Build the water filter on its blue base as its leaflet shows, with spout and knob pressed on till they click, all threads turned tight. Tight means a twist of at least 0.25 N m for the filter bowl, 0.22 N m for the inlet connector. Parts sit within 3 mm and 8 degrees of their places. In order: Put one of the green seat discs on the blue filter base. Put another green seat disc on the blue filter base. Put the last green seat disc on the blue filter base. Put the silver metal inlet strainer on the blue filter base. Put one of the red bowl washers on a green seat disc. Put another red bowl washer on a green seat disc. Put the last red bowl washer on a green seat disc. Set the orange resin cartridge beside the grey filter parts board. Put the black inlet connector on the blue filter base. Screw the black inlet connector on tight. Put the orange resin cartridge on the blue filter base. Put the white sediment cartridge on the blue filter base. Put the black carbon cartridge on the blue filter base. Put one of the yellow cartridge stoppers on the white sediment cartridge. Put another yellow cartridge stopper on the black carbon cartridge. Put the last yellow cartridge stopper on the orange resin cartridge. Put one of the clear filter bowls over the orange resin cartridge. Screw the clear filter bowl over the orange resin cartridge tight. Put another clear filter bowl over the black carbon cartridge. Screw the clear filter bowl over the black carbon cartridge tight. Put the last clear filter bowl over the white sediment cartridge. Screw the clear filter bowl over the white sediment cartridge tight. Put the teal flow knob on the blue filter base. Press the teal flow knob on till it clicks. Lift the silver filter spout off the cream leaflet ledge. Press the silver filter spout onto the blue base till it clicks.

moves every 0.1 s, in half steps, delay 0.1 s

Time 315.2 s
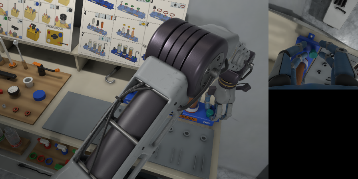C546 R581670388500600500512500401032t518476646i518524647m482524646r482475646e524560329

R500496500
R501484498
R503472499
R503480499
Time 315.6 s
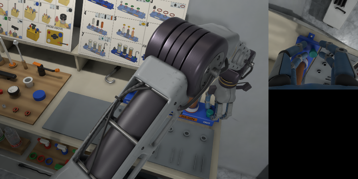C546 R581669388500600500512500401032t518476646i518524647m482524646r482476646e524560328

hold
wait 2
Rt500503500i500496500m500497500r500503500
Rt500504500i500495500m500496500r500505500
Rt500504500m500496500
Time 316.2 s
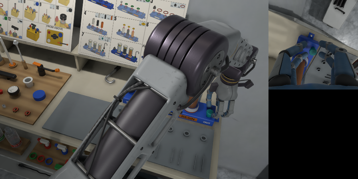C546 R581666388500600500512500401027t518478646i518521647m482522646r482478646e523559328

Rt500504500i500495500m500496500r500505500
Rt500504500i500495500m500496500r500505500
Rt500504500i500495500m500496500
Rt500504500i500495500m500496500r500505500
